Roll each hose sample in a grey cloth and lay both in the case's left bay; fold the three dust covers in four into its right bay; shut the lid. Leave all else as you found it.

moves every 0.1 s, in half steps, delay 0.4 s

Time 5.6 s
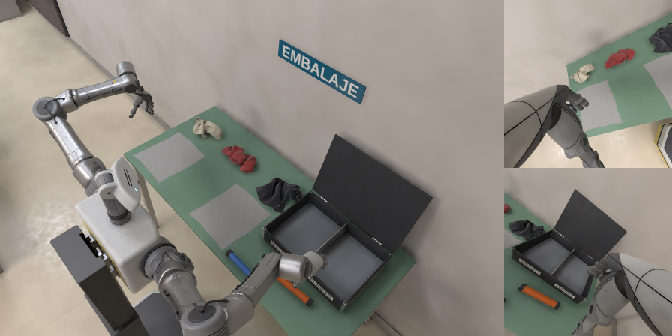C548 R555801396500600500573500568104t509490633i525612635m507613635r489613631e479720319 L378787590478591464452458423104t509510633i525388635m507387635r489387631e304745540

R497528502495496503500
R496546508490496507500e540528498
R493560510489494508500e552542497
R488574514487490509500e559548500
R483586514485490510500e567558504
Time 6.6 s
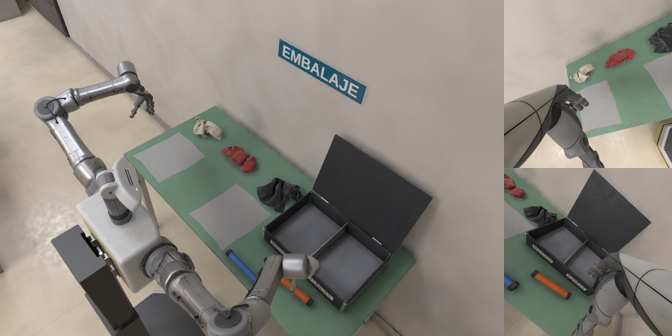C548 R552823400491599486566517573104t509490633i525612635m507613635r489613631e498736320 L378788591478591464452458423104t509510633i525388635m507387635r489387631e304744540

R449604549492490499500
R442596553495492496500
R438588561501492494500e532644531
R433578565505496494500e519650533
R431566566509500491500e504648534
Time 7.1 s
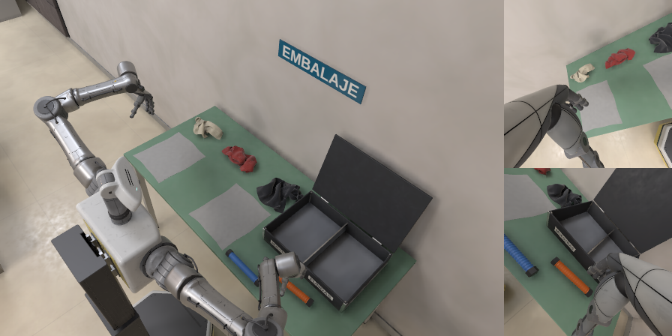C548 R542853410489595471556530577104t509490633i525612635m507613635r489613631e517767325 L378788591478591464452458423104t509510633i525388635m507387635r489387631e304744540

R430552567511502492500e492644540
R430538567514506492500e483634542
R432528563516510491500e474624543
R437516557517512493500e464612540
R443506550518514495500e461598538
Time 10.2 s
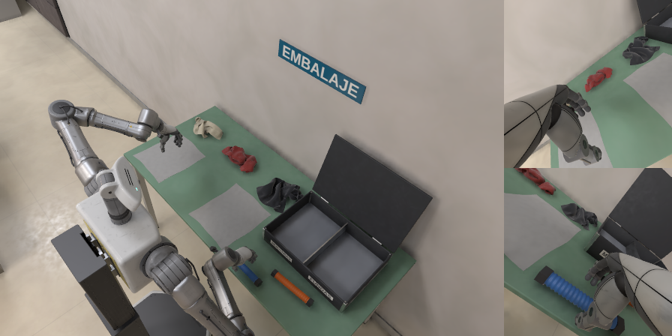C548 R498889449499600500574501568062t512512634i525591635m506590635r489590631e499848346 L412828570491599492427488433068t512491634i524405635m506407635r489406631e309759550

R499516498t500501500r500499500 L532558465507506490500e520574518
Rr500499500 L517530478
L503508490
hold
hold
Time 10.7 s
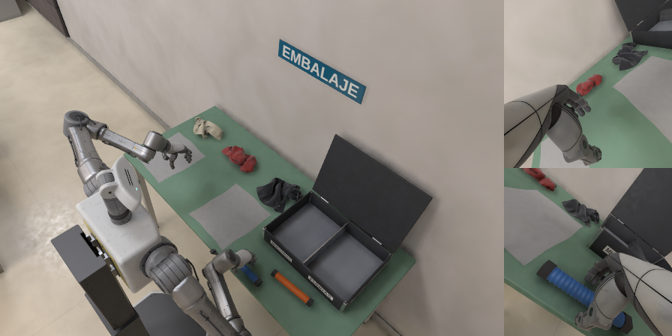C548 R498894449499600500574501568062t512512634i524590635m506590635r489591631e497850345 L422846561499600500421499438070t512492634i524406635m506406635r489406631e315779556

hold
hold
L500496500
hold
hold
R500504497502498499500m500499500r500499500
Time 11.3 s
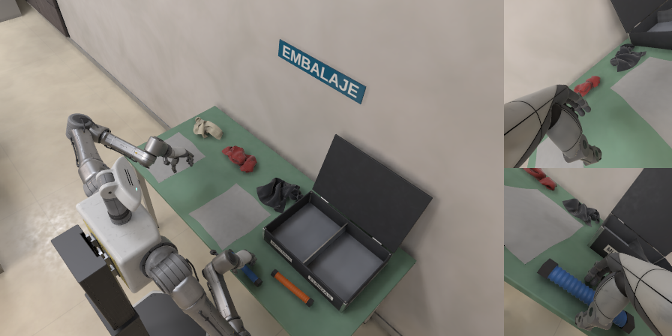C548 R498894449499600500574500568062t512512634i524589635m506590635r489590631e496850345 L423848560500600500421500438070t512492634i524406635m506406635r489406631e315780556

R500508497500498497500t501504500i500496500m500496500r500496500
Ri500495500m500495500r500495500
Rt501504500i500495500m500495500r500495500
Rt501504500i500495500m500495500r500495500
Rt501504500i500495500m500495500r500495500
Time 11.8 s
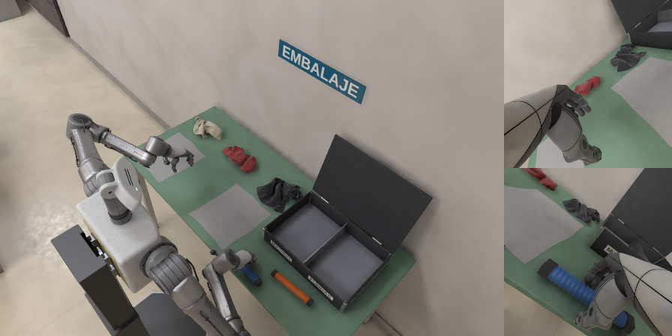C548 R498895449500600500573500568061t512512634i524589635m506589635r489590631e496850344 L423848560500600500421500438070t512492634i524406635m506406635r489406631e315780556

Rt501504500i500495500m500495500r500495500
Rt501504500i500495500m500495500r500495500
Rt501504500i500495500m500495500r500495500
Rt501504500i500495500m500495500r500495500
Rt501504500i500495500m500495500r500495500
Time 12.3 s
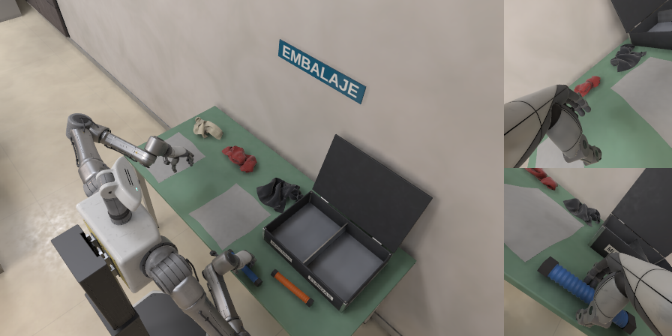C548 R498895449501600500573500568047t513518634i524581635m506581635r489582631e496850344 L423848560500600500421500438070t512492634i524406635m506406635r489406631e315780556

Rt501504500i500495500m500495500r500495500
Rt501504500i500495500m500495500r500495500
Rt501504500i500495500m500495500r500495500
Rt500499500i500495500m500494500r500495500
Rt500505499i500498499m500499499r500499500
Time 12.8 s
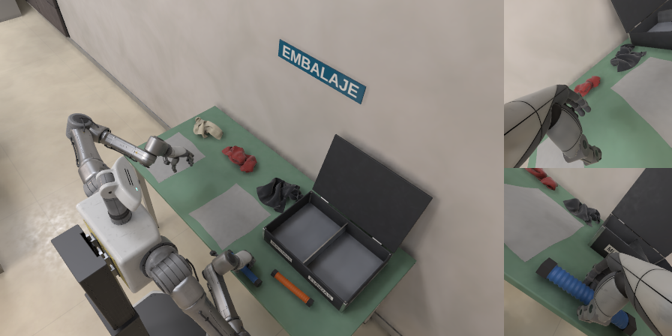C548 R498895449501600500573500568034t514524634i524574635m506574635r489574631e496850344 L423848560500600500421500438070t512492634i524406635m506406635r489406631e315780556

Rt501515497i500495498m500498498r500498499
Rt502524494i499492497m500497498r500498499
Rt502523494i499490497m500495498
Rt502522494i499488497m500493498
Rt502522494
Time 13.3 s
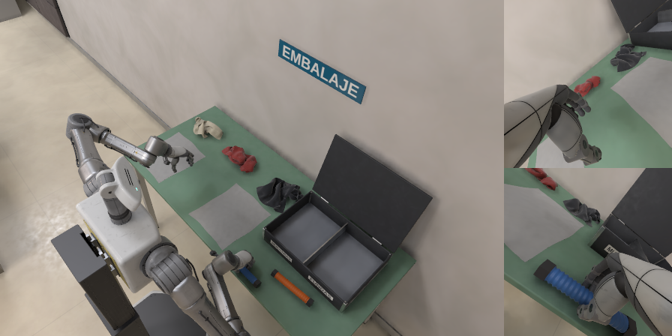C548 R498895449501600500573500568029t514524634i525569635m506569636r489569632e496850344 L423848560500600500421500438070t512492634i524406635m506406635r489406631e315780556

Rt502522494
Rt502522494i498488496
Rt502522494
R499496498t502522494
R498484501t502522494
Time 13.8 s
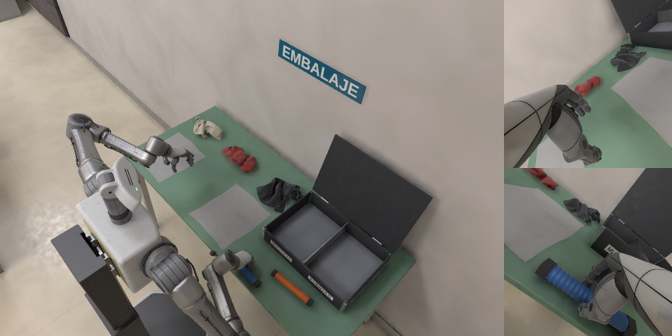C548 R498895449501600500573500568026t515527634i525570636m507570635r489570631e496850344 L423848560500600500421500438070t512492634i524406635m506406635r489406631e315780556

R498470504t502522494e515494511
R496464505t502522494e518494515
R495464511t502522494e515500521
R488468531t502522494e511516546
R478476552500502500500t502522494e505530573
R473478563t502522494r500496499e501534585
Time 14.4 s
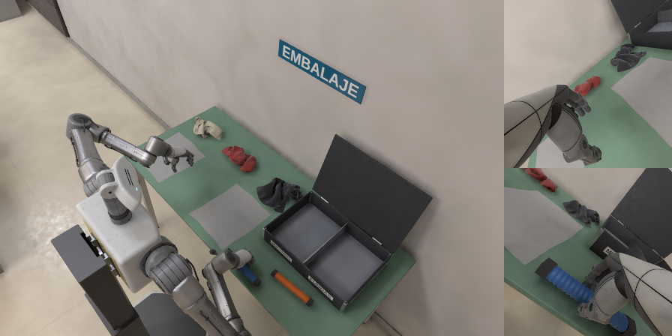C548 R498891450501600500573499568026t515527634i524569635m507570635r489570631e498849346 L423847560500600500421500438070t512492634i524406635m506406635r489406631e315780556

R475478565500502500500t502522494e501530588
R475480562t502522494e498524587
R473480563501502502500t502522494e495520587 L499498498
R472488571t502522494e491518592
R468496579t502522494e486516598
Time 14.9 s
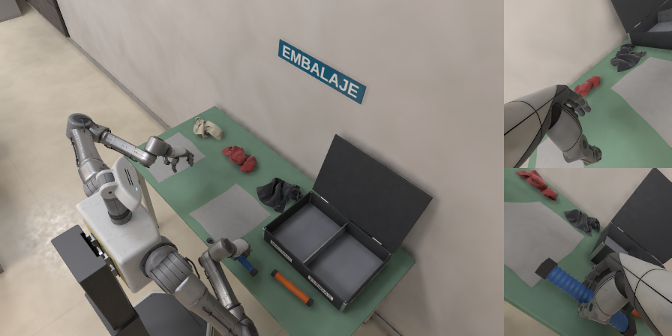C548 R493884462500600500574499568026t515527634i524569635m507570635r489570631e499856364 L423848560500600500421500438070t512492634i524406635m506406635r489406631e315780556

R467500582500500500500t502522494e482512596 L500498497
R467500582t502522494e480508593
R467500582t502522494e479502591
R467500582502502499500t501522494e476498588
R467500582t501522494e474494584
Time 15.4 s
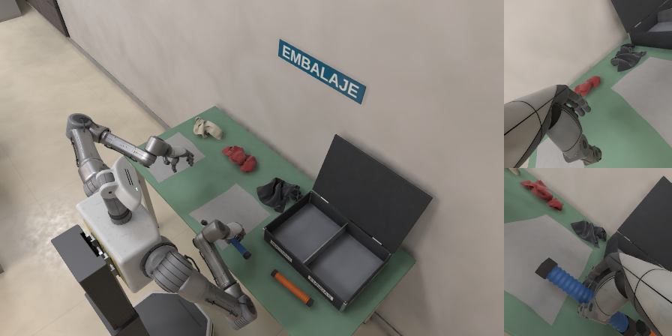C548 R485882482500600500575500567026t515527634i524569635m507570635r489569631e496861390 L423848560500600500421500438070t512492634i524406635m506406635r489406631e315780556

R469500578t501522494e473492580
R476510563t501522494e478494559
R483522549t501522494i499489497e482494540
R489526540t501522494e485496530
R490524534t501522494e485496528
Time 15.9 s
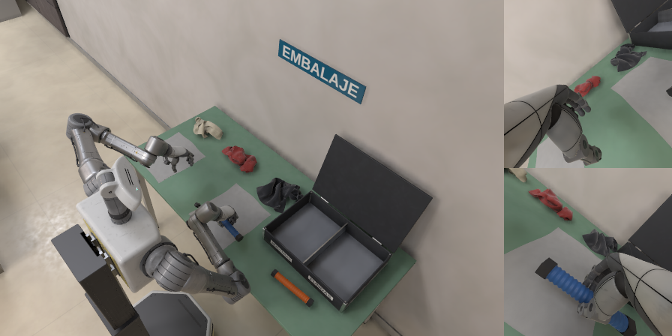C548 R476883506500600499575500566026t515527634i524569635m507570635r489569631e489860414 L423848560500600500421500438070t512492634i524406635m506406635r489406631e315780556

R495520521501502502500t501522494e489498515
R497514507t501522494e495500503
R500514497t501522494
R501512494t501522494
R500512497t501522494
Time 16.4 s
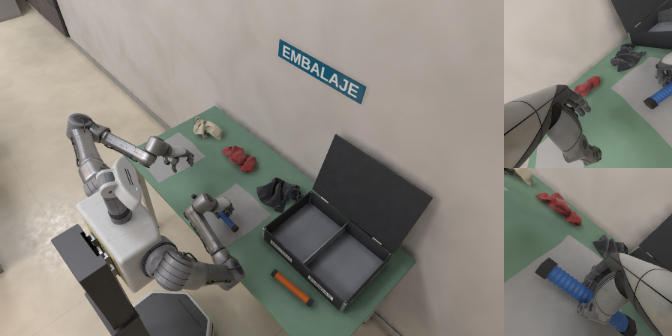C548 R472889519500600500575500566026t515527634i525570635m507570635r489569631e484859422 L423848560500600500421500438070t512492634i524406635m506406635r489406631e315780556

R500512497t501522494
Rt501522494
Rt501522494
Rt501522494
Rt501522494
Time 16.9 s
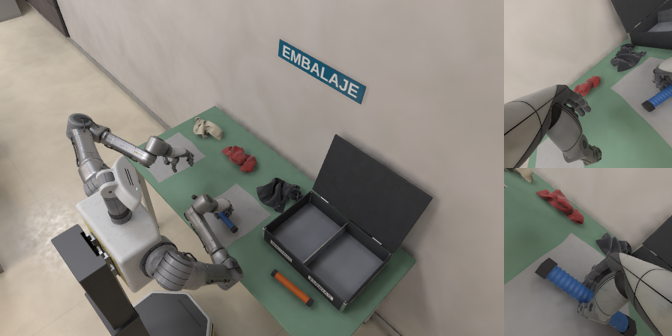C548 R472893519500600500576500565026t515527634i525570635m507570635r489569631e484860421 L423848560500600500421500438070t512492634i524406635m506406635r489406631e315780556

Rt501522494
Rt501522494
R504498502t501522494
R514500510t501522494
R522500517t501522494
R524498517t501522494
R518498512t501522494
R508502504t501522494
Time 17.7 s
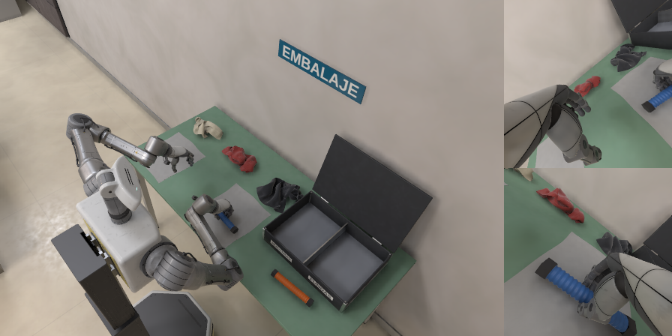C548 R472893520499600500576500565026t515527634i525570635m507570635r489569631e484860422 L423848560500600500421500438070t512492634i524406635m506406635r489406631e315780556

R502502499t501522494
R499502496502500499500t501522494
R499502496t501522494
Rt501522494
Rt501522494
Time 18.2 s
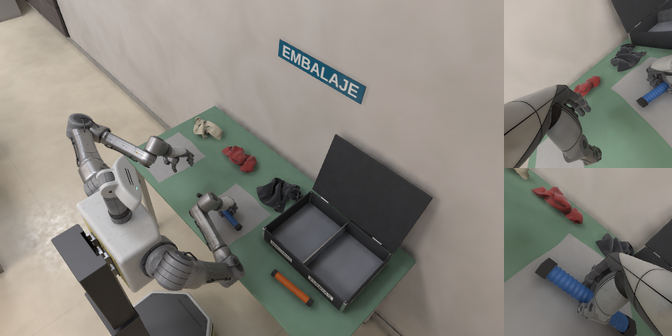C548 R477894524499600500576501565026t515527634i525570635m507570635r489569631e485858423 L423848560500600500421500438070t512492634i524406635m506406635r489406631e315780556

Rt501522494
Rt501522494
Rt501522494
Rt501522494
Rt501522494
Rt501522494
Rt501522494
Rt501522494
Rt501522494
Rt500517496i499491498m500496499r500497499
Rt500506499i500497499m500498499r500499500
Rt500499500i500501500m500501500r500501500
hold
Ri500501500m500501500r500501500
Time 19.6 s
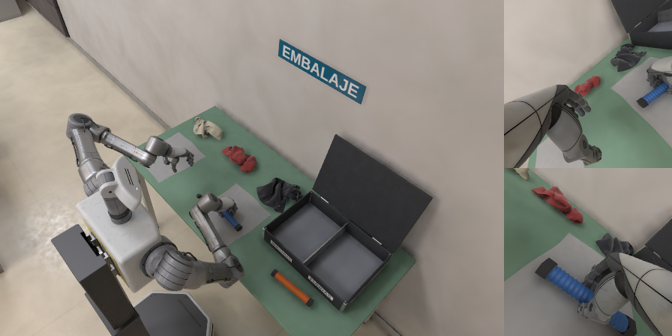C548 R477895523500600500576500565026t515527634i525570635m507570635r489569631e485858423 L423848560500600500421500438070t512492634i524406635m506406635r489406631e315780556

Rt500500499i500501500m500501500r500501500
Rt500498500i500503500m500503500r500503500
Rt499494500i500508500m500508500r500508500
Rt499491500i500511500m500511500r500512500
Rt499493500r500510500
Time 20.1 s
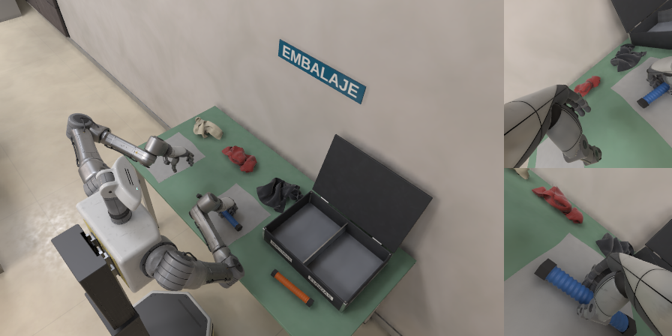C548 R477895523500600500576500565031t514525634i525571636m507571636r489571632e485858423 L423848560500600500421500438070t512492634i524406635m506406635r489406631e315780556

Rt500497500
hold
Rt500501500
hold
hold
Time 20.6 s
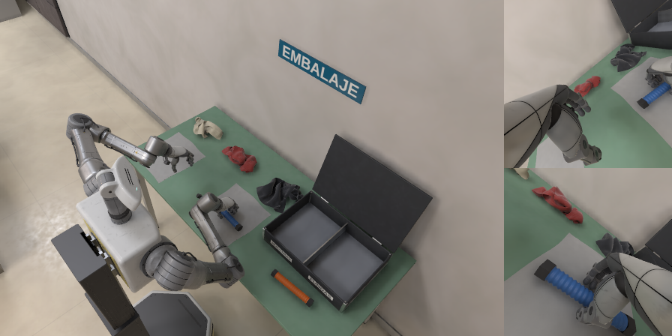C548 R477895523500600500576500565050t513517634i525583636m507583636r489583632e485858423 L423848560500600500421500438070t512492634i524406635m506406635r489406631e315780556

R499478496 L514520471t500497500i500503500m500503500r500503500
R500456493e511490509 L526542447t501494500i500507500m500507500r500507500
R501450492e515486511 L532550438t502491500i500510500m500510500r500510500
R502450489t500502500i500497500m500497500r500498500 L534550437500502500500t502489500i500511500m500511500r500511500
R500460468500498500500t501505500i500494500m500494500r500494500 L531552436t502490500i500511500m500511500r500511500
R497470443498496501500 L529550438t502490500i500505500m500507500r500505500
R498476431498494501500t501505500i500494500m500494500r500494500 L527548442t500498500i500505500m500505500r500505500
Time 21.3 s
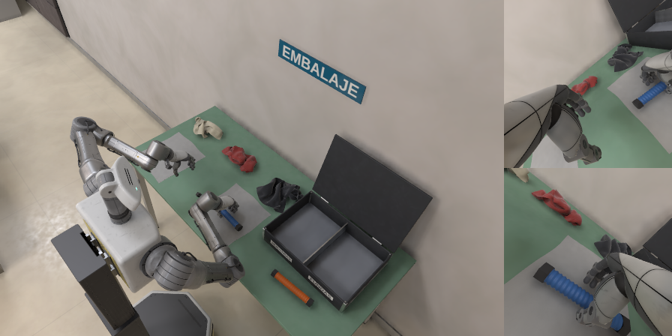C548 R477889523500600500576500565050t513517634i525583636m507583636r489584632e487857424 L426854553500600500421500438062t512488634i524411635m506410635r489410631e321793559

R496480429499494498500t501504500r500496500 L525550445t500498500i500504500m500504500r500504500
R493498431499496498500t501504500 L520552452t500501500i500501500m500501500e535560487
R488518435498496501500t500501500i500498500 L517550458500502500500t501491498i500505499m500502499e528552485
R487526436t500505499i500496499m500498499 L515550462t500499500i500501500m500501500e525552480
R488526435500498500500t500501500i500500499m500500499 L514550461t500499500m500501500e523552477
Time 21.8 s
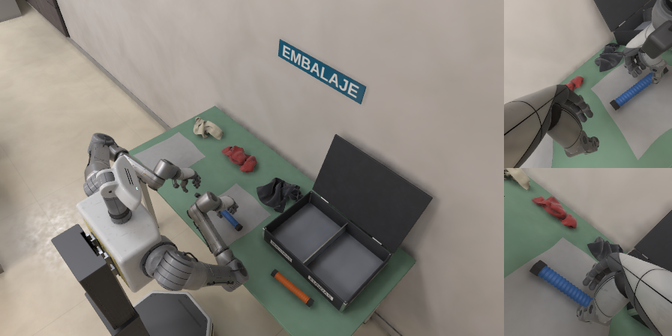C548 R477880511500600500574500568037t514523634i525576636m507576636r489577632e490859414 L435868537500600500421500439037t514476634i524423636m506423635r489422631e334817557

R488526435500496500500t500501500i500501500 L514550458500502500500t500493499i500504499m500503500e524550475
R489524439m500501500 L514546461t500500501i500499500m501500500e523544477
R492514461 L510526476m500499500
L503508490t499504501
R499500498
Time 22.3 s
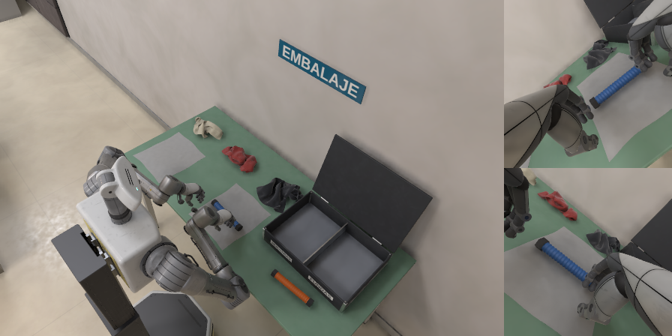C548 R474885493500600501572500570030t515527634i525573635m507574635r489575632e490863397 L439882527500600500420500440032t515474634i524426635m506425635r489425631e341831551

hold
hold
hold
hold
hold
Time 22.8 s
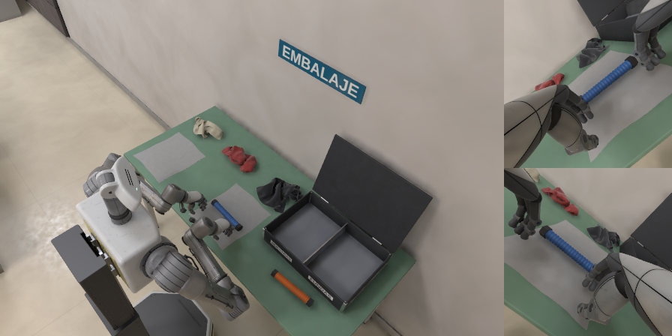C548 R473888487500600500571500571032t515527634i525575636m507575635r489575632e490864392 L441888523500600500420500440032t515473634i524425635m506425635r489425631e342835549

hold
R500510500 L500510497
R500522500e502500496 L500522497502498499500
R502528499499502498500e502500496 L500526497
R502526499 L502526499500498500500
R499518498 L502518499500498500500
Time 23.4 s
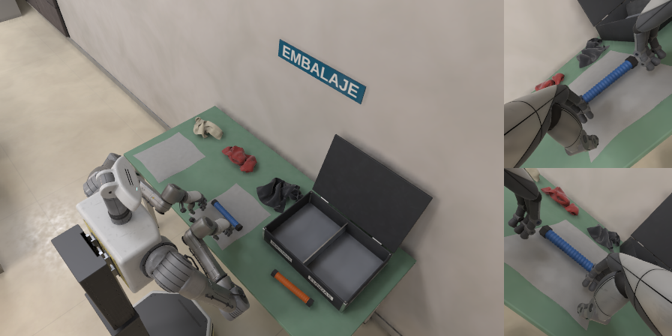C548 R473888487500600500571500571032t515527634i525575636m507575635r489575632e490864392 L441888523500600500420500440032t515473634i524425635m506425635r489425631e342835549

R499510498 L500510497
R500508497 L499508496
R500508497 L499506498
L499504498
hold
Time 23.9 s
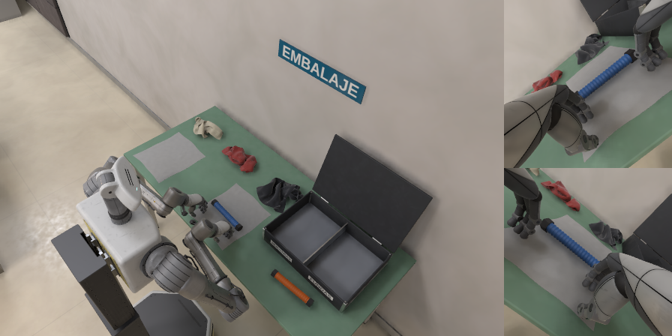C548 R473894487500600499572500570032t515527634i525575636m507575635r489575632e489865391 L442894523500600500421500439032t515473634i524425635m506425635r489425631e342838546

hold
hold
R499500498
R499502498 L499500498
R500504497 L499502498
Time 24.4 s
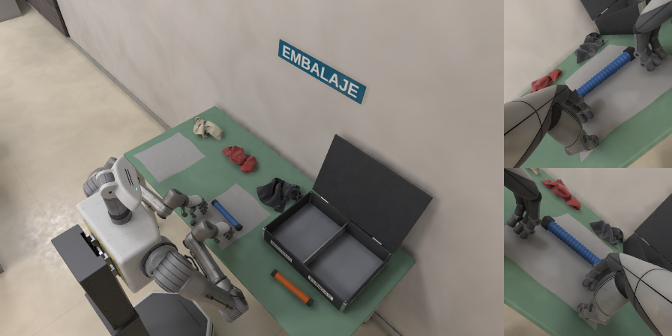C548 R473896487500600499571500570032t515527634i525575636m507575635r489575632e489865391 L441896523500600500421500439032t515473634i524425635m506425635r489425631e342839546

R500506497 L500504497
R499506498 L500504497
R498506497
hold
L499502498
hold
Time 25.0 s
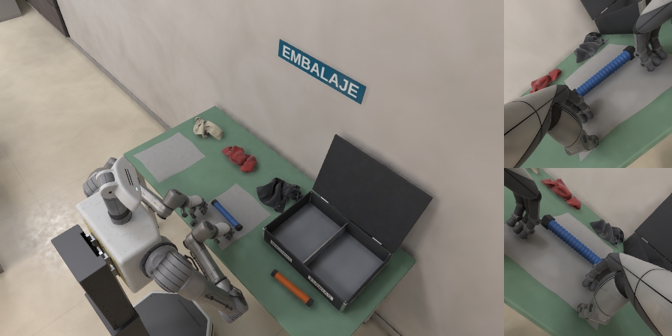C548 R473897487501600500572500570032t515527634i525574635m507575635r489575632e489865390 L441897523500600500421500439032t515473634i524425635m506425635r489425631e342839546

hold
Rt500500501 L502502499
Lt500501500
Li501501500
Rt500499500
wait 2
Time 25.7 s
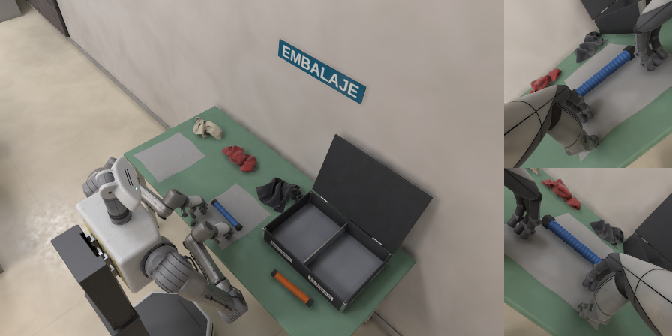C548 R473897487500600500572500570031t515528634i525575636m507575635r489575632e489865390 L442897523500600500421500439032t515474634i524425635m506425635r489425631e342839546

R500506497498500501500t500499500i500499500 L499504498498500501500
R500506497498500504500t500499500 Li500499500
R500506500496500505500 L499504498500500503500t500499500
L499504498498500504500
Li499499501
Ri501500500 L498504497
Lm500500501
